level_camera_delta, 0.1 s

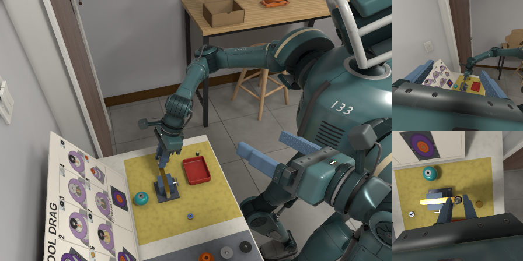R -128 761 657, -32 94 -14, -40 0 92, 25. L 109 380 360, -66 11 74, 72 38 59, 110. Base. Camera 841, -1 69 72, 100 2 0

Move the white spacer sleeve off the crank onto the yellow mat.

R500500500500500500485 B500500500
